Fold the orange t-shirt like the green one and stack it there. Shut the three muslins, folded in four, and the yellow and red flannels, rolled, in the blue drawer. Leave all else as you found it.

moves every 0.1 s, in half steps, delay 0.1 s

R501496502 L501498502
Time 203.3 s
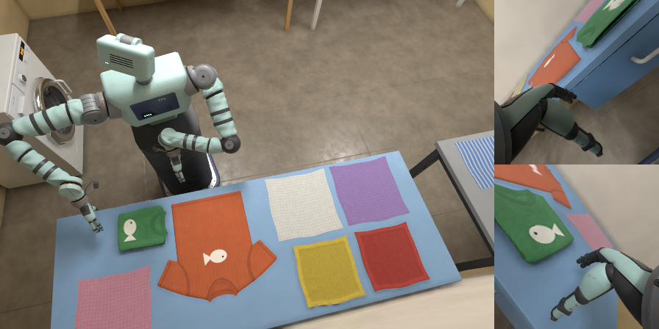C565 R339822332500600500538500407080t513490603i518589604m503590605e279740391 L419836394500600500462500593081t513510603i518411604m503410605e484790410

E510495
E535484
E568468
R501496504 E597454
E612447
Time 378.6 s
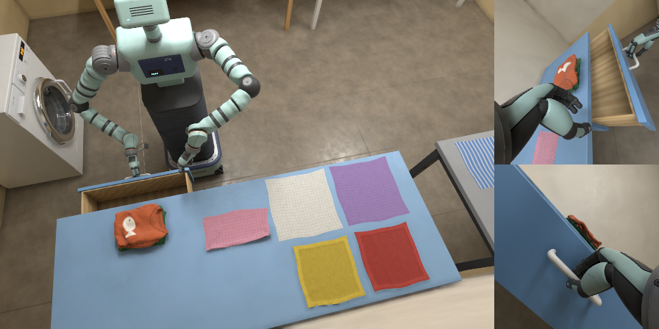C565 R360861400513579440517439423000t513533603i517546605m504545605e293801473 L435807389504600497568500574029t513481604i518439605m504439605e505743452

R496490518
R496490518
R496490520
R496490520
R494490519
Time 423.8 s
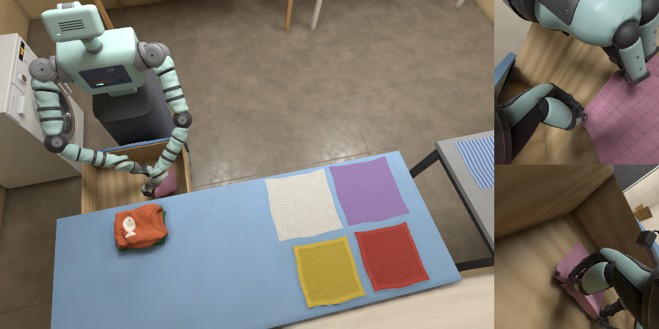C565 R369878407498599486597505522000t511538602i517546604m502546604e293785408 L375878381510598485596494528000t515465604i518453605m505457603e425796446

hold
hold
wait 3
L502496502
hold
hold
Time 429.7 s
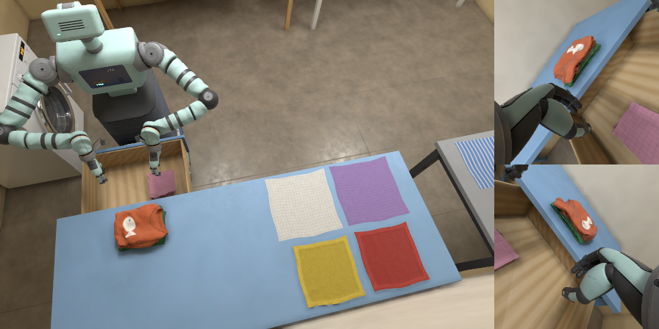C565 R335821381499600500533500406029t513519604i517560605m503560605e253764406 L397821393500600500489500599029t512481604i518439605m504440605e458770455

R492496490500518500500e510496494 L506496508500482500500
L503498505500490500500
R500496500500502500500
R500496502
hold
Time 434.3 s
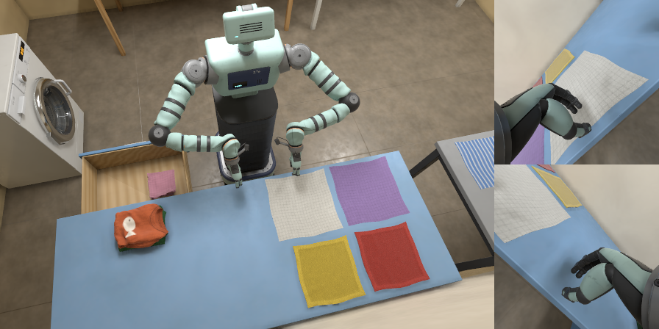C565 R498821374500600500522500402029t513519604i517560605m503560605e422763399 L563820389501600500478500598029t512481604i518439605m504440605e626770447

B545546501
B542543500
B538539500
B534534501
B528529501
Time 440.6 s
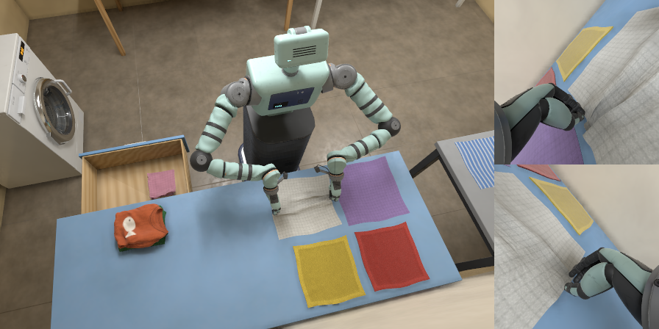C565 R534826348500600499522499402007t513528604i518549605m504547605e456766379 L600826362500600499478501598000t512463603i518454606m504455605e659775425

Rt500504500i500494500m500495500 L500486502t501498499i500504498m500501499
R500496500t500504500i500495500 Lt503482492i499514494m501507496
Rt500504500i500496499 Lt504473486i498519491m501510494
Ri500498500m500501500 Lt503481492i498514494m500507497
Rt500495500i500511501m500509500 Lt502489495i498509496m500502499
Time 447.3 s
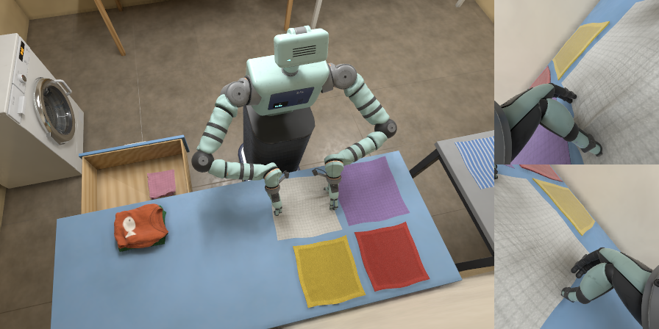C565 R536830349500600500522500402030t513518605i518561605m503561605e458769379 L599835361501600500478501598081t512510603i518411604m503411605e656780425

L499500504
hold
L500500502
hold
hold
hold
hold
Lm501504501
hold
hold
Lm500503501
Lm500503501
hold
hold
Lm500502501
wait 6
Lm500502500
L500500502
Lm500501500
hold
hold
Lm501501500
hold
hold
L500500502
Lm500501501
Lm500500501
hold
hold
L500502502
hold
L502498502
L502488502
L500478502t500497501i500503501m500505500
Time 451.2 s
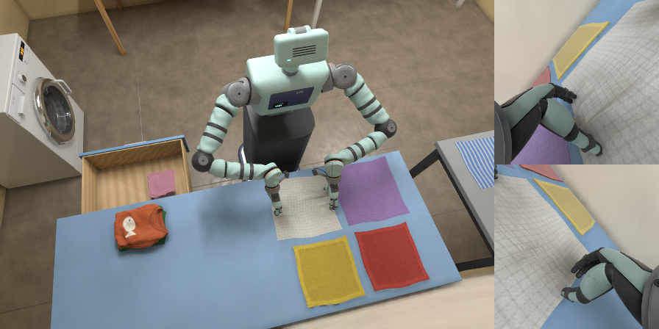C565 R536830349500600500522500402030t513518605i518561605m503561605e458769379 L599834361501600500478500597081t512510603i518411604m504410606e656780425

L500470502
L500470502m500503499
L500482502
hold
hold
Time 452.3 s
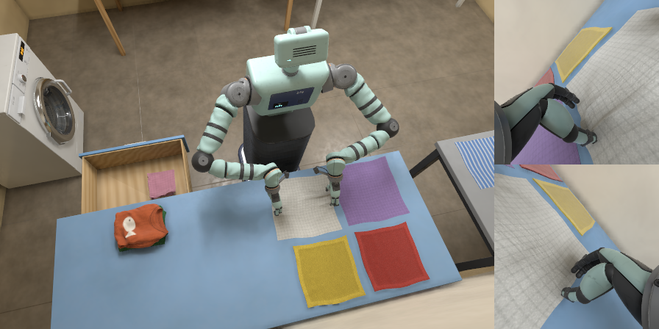C565 R536830349500600500522500402030t513518605i518561605m503561605e458769379 L599829361500600500478500598053t513494605i518428605m504429605e657778424

Lt500493500i500503500m500501500
Lt500501500i500501500m500501500
Lt500498500i500503500m500503500
Lt500496500
Lt500495500
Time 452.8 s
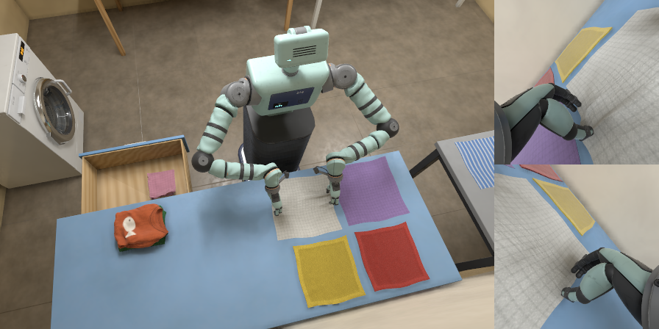C565 R536830349500600500522500402030t513518605i518561605m503561605e458769379 L599829361500600500478500598037t513486605i518437605m504437605e657778424

Lt500492498i500505499m500502499
Lt501482495i499513497m500506498
Lt500501500i499500500m499500500
Lt500505501i500496501m500499501
hold
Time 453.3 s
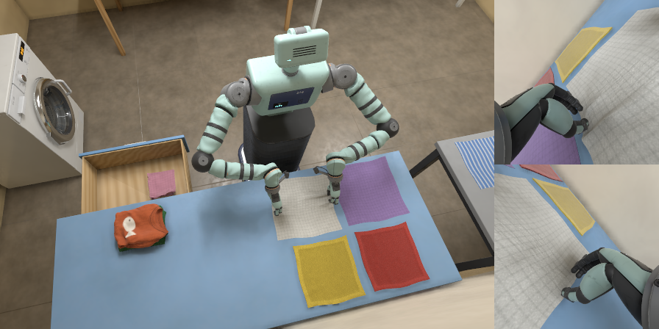C565 R536830349500600500522500402030t513518605i518561605m503561605e458769379 L599829361500600500478500598019t513475603i517445604m503442604e657778424

hold
R500498500t500499500i500501500m500501500 L504500499t500505500i500496500m500496500
R500500500500502498500 L509504498498502502500t500506500i500494500m500493500
R500508500 L509514498m500494500
R500516500 L504520499
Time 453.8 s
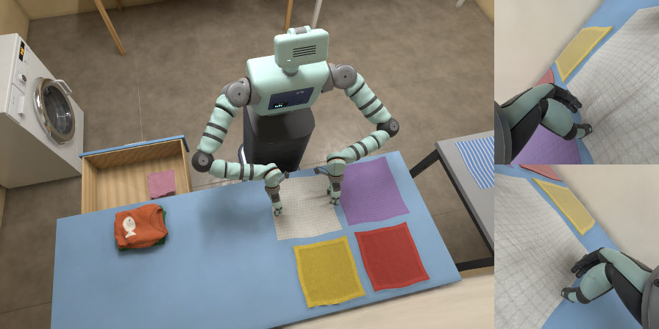C565 R536831349501600500521500402031t513517604i518561605m503561605e458770379 L600830360500600499479500598037t513485604i518436605m504435605e658778426

R500516502 L500518502
R500512502 L500512502
R500506502
L500500502
hold
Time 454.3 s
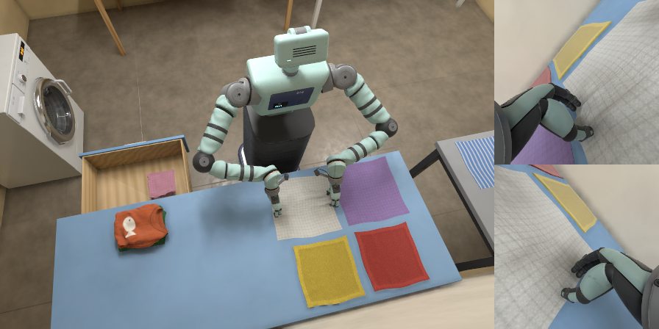C565 R536834348501600500521500402032t513517604i518561605m503562605e458772379 L601834360500600499479501598041t513487604i518434605m504433605e657780426

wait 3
R500500502
L500500502
R500502502 L500502502
hold
R500504502 L500504502t500501500
hold
Rt500499500
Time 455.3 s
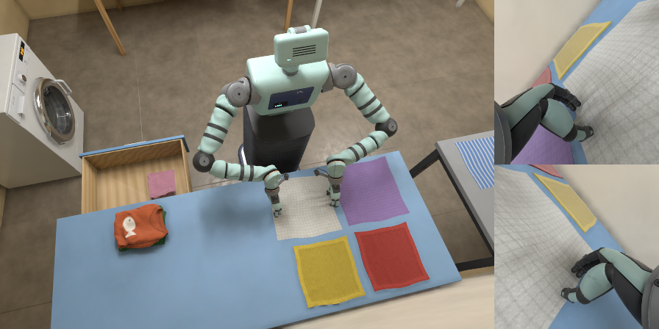C565 R536834348501600500521500402032t513517604i518561605m503562605e458772379 L601834360500600499479501598041t512487604i518434605m504433605e657780426

Lt500501501
Rt500504500i500498500m500499500 Lt500499500i500501500
Rt501516496i499490498m500495499 Lt501486498i500509499m500504499
Rt502528491i499483495m500491497 Lt502474494i499517497m500509498
Rt503529489i499482494m500490497 Lt503467489i499522494m500512497
Rt503521491i500486495m500491498 L500502502t503473489i499519494m500511497
Rt501509497i500492498m500496500 Lt501488496i500511497m500508499
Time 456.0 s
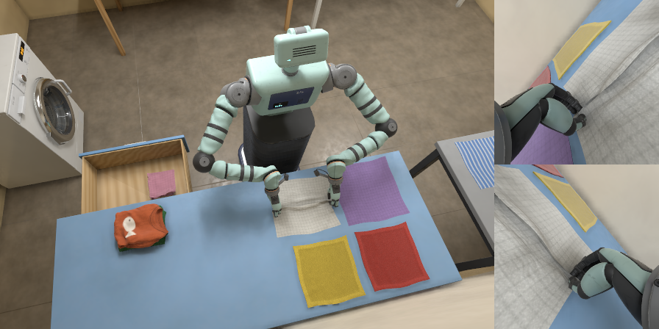C565 R536835348501600500521500402000t514538599i517549602m503551602e458773379 L601835360500600499479501598001t514462598i517450602m504445602e657780426

R499500504t500503500i500496500m500499501 Lt500500501i500504500m500502501
Rt500499501i500497500m500500501 L500500502t500503503i501502501m500500502
R500502502t499497502i500499501m500500501 Lt499505503i501501501
Rt499495502m500500501 L500502502t499506503i501499501
R500504502t499495502i500501501 Lt499505502m500500501
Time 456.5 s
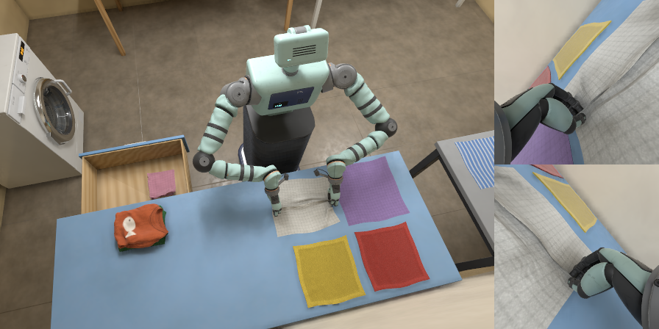C565 R536835348501600500521500402001t513535601i517548603m503551603e458772379 L601835360500600499479501598004t514466602i518451603m504447603e657780426

Rt500495502i500502501 Lt499504501i500498501
Ri500503501m500502501 Lt500504501i500497501
Rt500495502i500504502m500503502 Lt500507502i500495502m500498502
Rt500492502i500506502m500504502 L500502502t500509502i500493502m500496502
Rt500491502 Lt499510502i500492502m500495502
Rt499491502i501507502m500504502 Lt499509501i500492501m500495501
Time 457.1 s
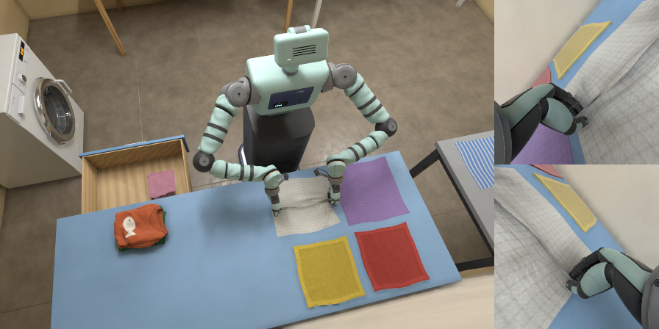C565 R536835349501600500521500402007t513530603i517549604m503551604e458772379 L601835360500600499479501598013t513472603i518448605m504446605e657780426

R500504500t499491501i501507501m500504501 Lt499508501i500493501m500495501
Rt499492501i501507501m500505501 L500504500t500507501i500494501
Rt500493501i501506501 Lt500507501i500495501
R498504502t500503500i500499500m500500501 Lt500497500i500501500m500501500
Rt502515496i499491498m500495499 L500502502t502483496i500510497m500505498
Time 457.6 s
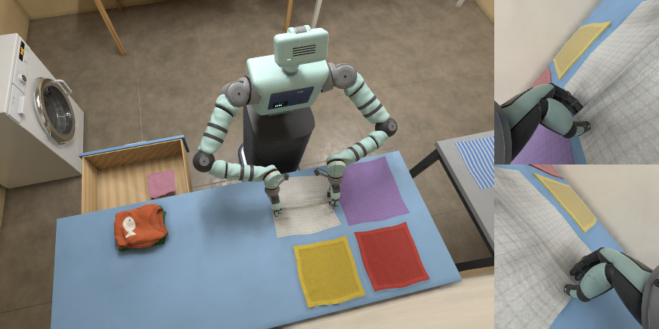C565 R536834348501600500521500402019t512524604i518555605m503555605e458772379 L601834360500600499479501598024t512479604i517442605m504442605e657780426

Rt503526490i499483494m500491497 Lt503472490i500518494m500509497
R500502502t504529486i499481492m500490496 L500502500t504470486i499520492m500510496
R500500502t503521489m500493497 Lt503479489m500508497
Ri499486494 L500500502m500506498
R499502504m501494498 Lt503481490i501514494m500505499
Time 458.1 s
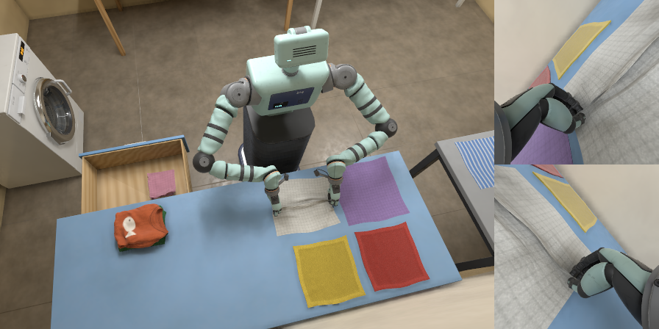C565 R536835348501600500521500402000t514537601i518547603m503548602e458772379 L601835360500600499479501598000t513463600i516451603m504451602e657780426

Rt502519490 L502502502m500505499
Rt501515493i497488495m500497500 L500504502t503484492i501514495
Rt500511496i497491497m500499501 L500504502t501487495i498511497m500504499
R500504500t500507498i498493498m500501501 Lt500491497i498508498m500502500
Rt500503499i499495499m500502501 Lt499495499i498505499m500501500
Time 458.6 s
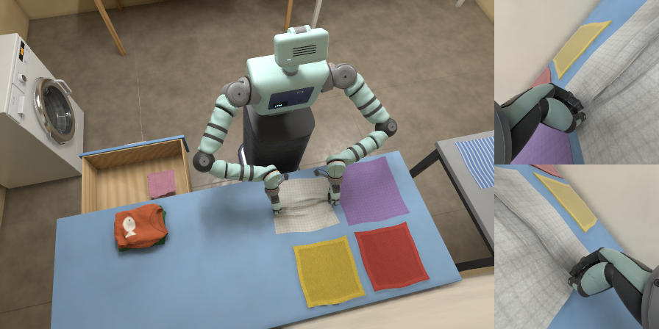C565 R536835349501600500521500402000t513537601i518547604m503545603e458773380 L601835360499600499479501598000t514463601i518452604m503452603e657780426

R498506500t501509496i499491497m500499500 Lt501487495i499511497m501504499
Rt501510496 Lt501483492i499513495m501506498
Rt503518491i499486494m500496499 Lt502478488i499517492m501508497
R498504502t503523488i499483492m500495498 Lt503476486i499518491m500508496
Rt504524487i499482492 L500504502m500508496
Ri499481491m501495497
Rt504524486m501494497 Lt503475486i500519491
hold
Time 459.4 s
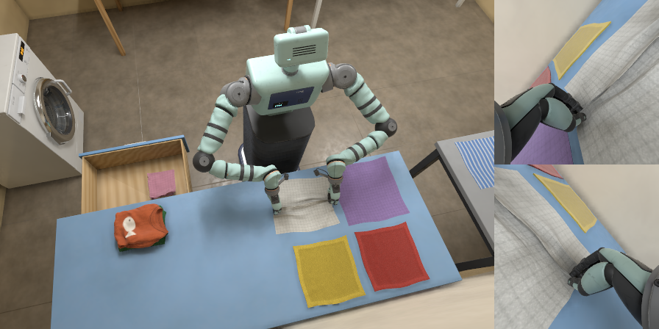C565 R536835349501600500521500402000t513537602i517547604m503543603e458773380 L600835360499600499479501598000t514463602i517452604m503455603e657780426

Lm500507497
Li500520491
hold
R498500500t504525486 L502500500
R498492500 L502492500
R498480500500500502500i499480490 L500480500t503474485i500521490
R500466498498498502500m501493497 L500466502m501506497
R502456498i499479490 L500456502498498498500
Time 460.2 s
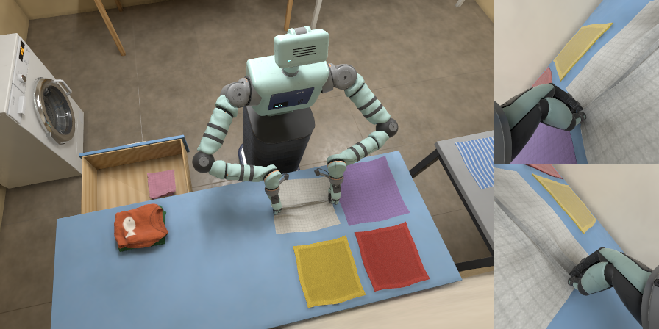C565 R536831348500600499522499402000t514538602i518547605m503543603e458770379 L601831360499600499479500598000t515463602i517451605m503457603e658779426

R501448496498500500500 L500446500
R502442492496500499500t503525485 L500442498498500498500
R502442490496500501500t503526485m500493496 L501442496498500500500
R503442488496500501500 L499444494496500499500
R503444488496500499500 L500444492
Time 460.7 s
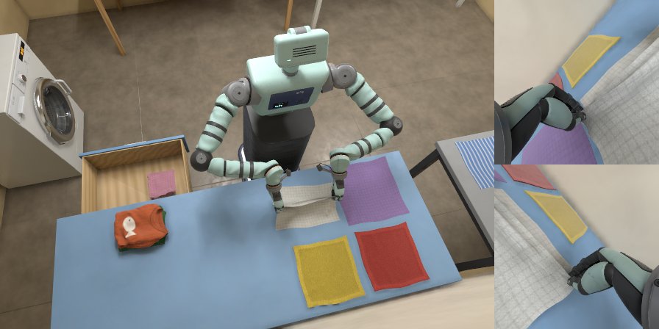C565 R537816345500600496522496403000t513537603i518547605m504543603e457763377 L601816359501600497478503597000t515463602i517451605m503457603e659772423

R503444486496500499500i498479489e502464492 L501444488497500497500
R502444482496500499500 L499444485
R501446478494500499500 L500446482496500499500
R501448478494500499500 L501446478494500499500
R501448476494500499500 L501448476494500499500
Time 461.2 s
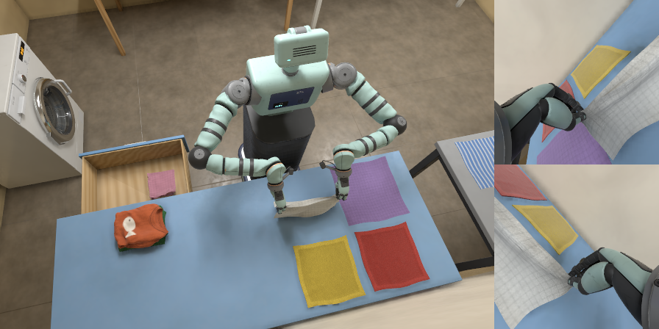C565 R537802339501600492522492403000t513538602i518546605m504543603e457754376 L601802353503600493478507597000t515463602i517451605m503457603e658764420

R500448473494500499500 L500450473494500499500
R500454473494500499500 L499454475492500498500
R501460478494500499500 L499462479494500499500
R500470484 L500468484496500501500
R501476488498500500500 L501476488496500501500
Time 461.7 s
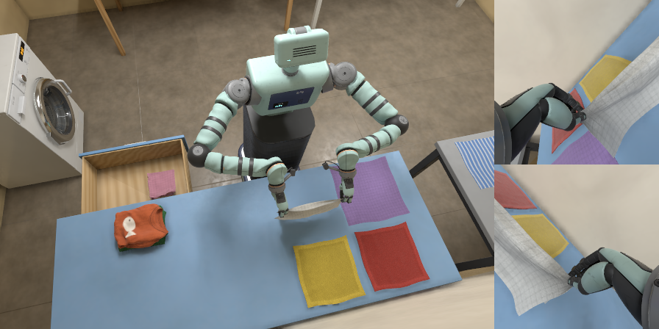C565 R537791332502599488522487403000t513538602i518546605m504543603e457749375 L601791346503599488478512597000t515463602i517451605m503457603e657759416

R502484492498500500500 L502484492
R500492498
hold
hold
hold
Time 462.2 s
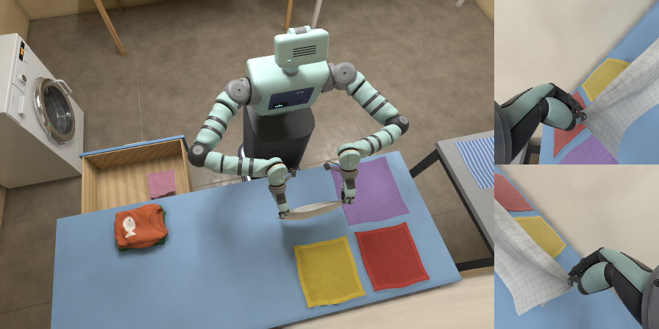C565 R538789331502599487522487403000t513538602i518546605m504543603e458748375 L601789345503599487478513597000t515463602i517451605m503457603e656759416

hold
L500498502
hold
hold
hold
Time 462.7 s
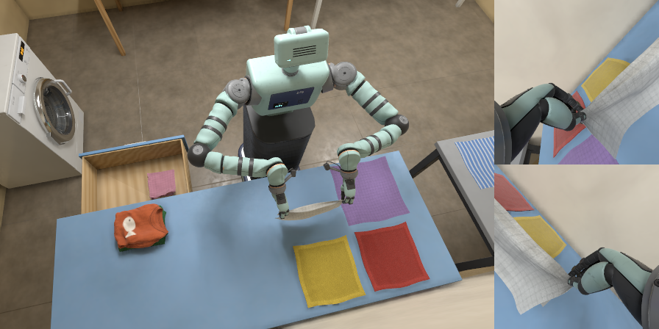C565 R538789331502599487522487403000t513538602i518546605m504543603e458748375 L601789345503599487478513597000t515462602i517451605m503457602e656759416

hold
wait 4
R500498498 L500498498
R500498492 L502498492
R499498485 L503498486
R499498479 L504498480
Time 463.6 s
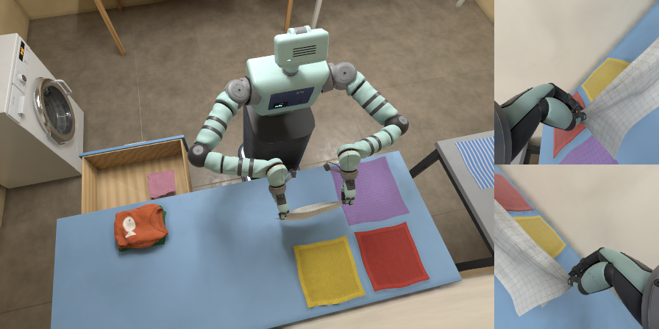C565 R538789329502599487522487403000t513538602i518546605m504543603e458749375 L602789344503599487478513597000t515462602i517451605m503457602e656759415

R500502473 L506500475
R499504469498502498500 L506504473
R498510473 L505512477498500500500
R498518481 L504518482
R497524497498500500500 L502524498496500499500e500512502
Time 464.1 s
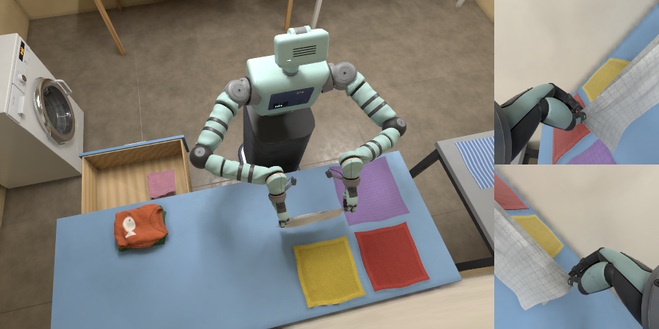C565 R538792322503599487521486403000t513538602i518546605m504543603e460751374 L603792336503599487478513597000t515462602i517451605m503457602e653761413

R495528513496500499500 L499526514
R493528521496500499500 L497526522496500499500
R493526523496500499500 L497528524496500499500
R494526525496500499500 L496526526496500499500
R494524527496500499500 L496526528496498499500
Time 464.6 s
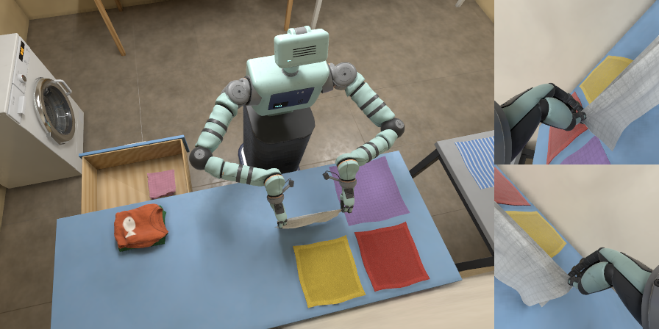C565 R537800325504599484521483404000t513538602i519546605m504543603e457757376 L602800340504599484479516596000t515462602i517451605m503458602e655766416

R492524527494500499500 L496524528496498499500
R492524527 L496524528496500499500
R494524527496500501500 L496524528494500499500
R494524527496500501500e492514506 L496524528
R494524527496500499500e492514506 L496524528496500499500
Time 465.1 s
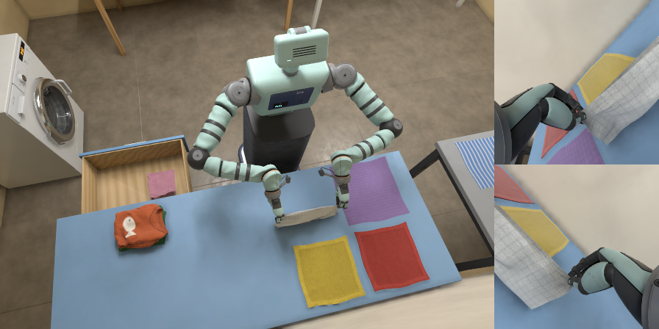C565 R535807331505598480521479405000t513538602i519546605m504543603e455761378 L601807346504598480478521595000t515462602i517451605m503458602e656771420

R492524527494500499500e492518508 L496524528496500499500
R492524527 L495526530496500499500
R492524527496500499500 L496524528496500499500
R493524529494500499500 L496524528496500499500m501505498
R494522527 L495524530495500497500
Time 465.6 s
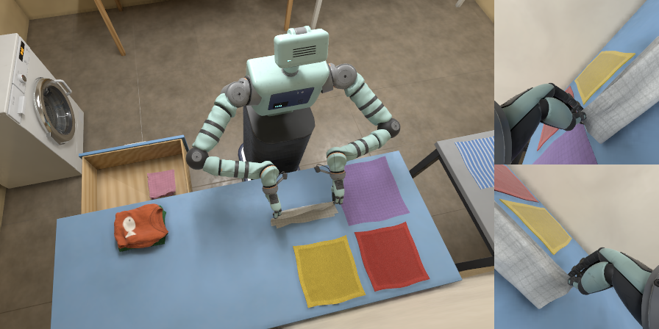C565 R534815338506597476521475406000t513538602i519546605m504543603e452767381 L599815353505597476479524595000t515462602i517451605m503458602e657777424

R494522527496500499500 L495524530e501516513
R491524529494502499500 L496522528496500499500e501514513
R493522529494500499500 L496522528494500499500m500505497e501518515
R493522529494500499500 L495522530494498499500i499523489
R493522529 L493522529494500499500
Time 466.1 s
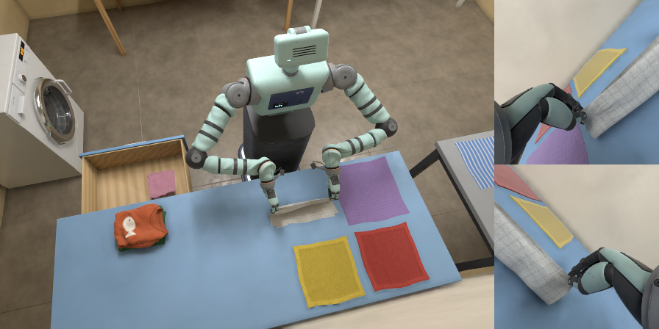C565 R532822345507596471521471407000t513538602i519546605m504543603e450773384 L598822360507596471479529593000t516462602i517451605m504458603e657783428

R493522529494500499500 L493522529496500499500
R493522529494500499500 L493522531496500499500
R493520529494500501500 L493522531494500499500t500475486
R493520531494500499500e497518512 L495520530492500498500
R493520529494500499500 L496520528494500499500
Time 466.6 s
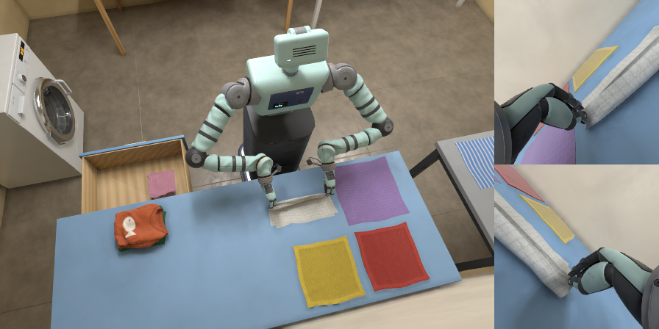C565 R530828353508594466520466408000t513538602i518546605m504543603e449780388 L596828368508594467479534592000t517462602i519451606m504460602e657789434

R494518525494500499500 L494518525494500499500t500475485e497512512
R495514521494500499500 L495514521494500499500m500503499
R496510518496500499500 L496508516t500475485
R497506512496500499500 L497506514498500500500
R499502506 L500502508i497524488
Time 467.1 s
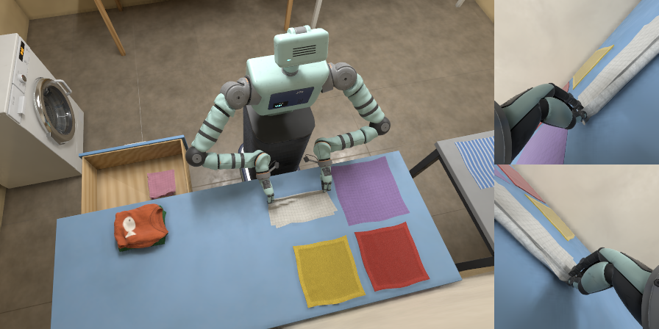C565 R529833358509592462520461410000t513538602i518546605m504543603e448784392 L595833373509592462480539590000t517461602i519451606m504461602e656792437

hold
hold
hold
R497496512 L497498512
R495496521i498480490 L496498520
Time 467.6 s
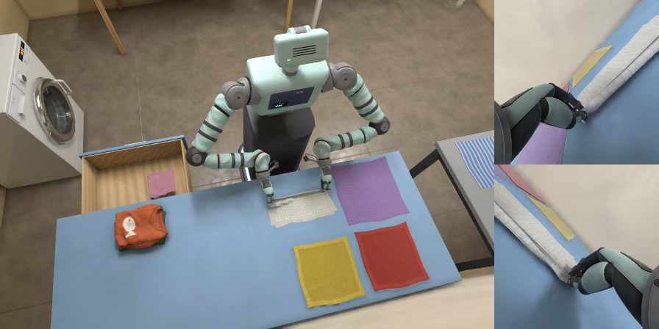C565 R529833359509592462520461410000t513538602i518546605m504543603e448784392 L595833374509592462480539590000t517461602i519451606m504461602e656793438

R495494515t502517491i498486493m500498498 L496496516t499483491i498517492m500498500
R496494507t501499499i499499499m500506501 L498494510t496501499i498504497m499490502
R497496512t500486502i500508500m500512502 L497494512t495514502i498495499m499486503
R495496521t500483502i501509500m500513502 L496496520t494517502i498494499m499485503
R494496527t499484502i501509500m500511501e497504505 L494496527t496517502i499493500m500488502
